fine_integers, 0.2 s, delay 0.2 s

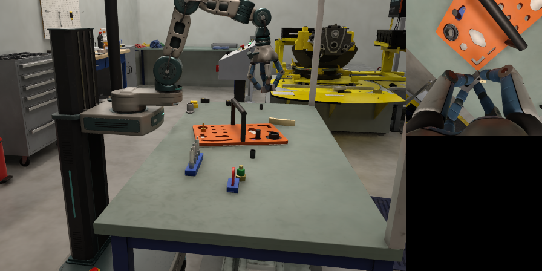R 611 95 189, 13 2 -99, -24 97 -1, 6, tips 0 -15 156, 30 0 156, 0 10 157, -33 0 156. Base. Camera 613 -1396 436, -16 94 -30, 98 17 0
61085,9469,18891,-3622,29882,59,550,0,-1474,15632,3009,0,15614,0,976,15683,-3251,0,15615,0,0,0

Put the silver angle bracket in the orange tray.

60755,9976,13969,-3838,31099,1195,0,0,531,14428,-197,0,13896,0,-2320,13088,25,0,14014,12,0,-12
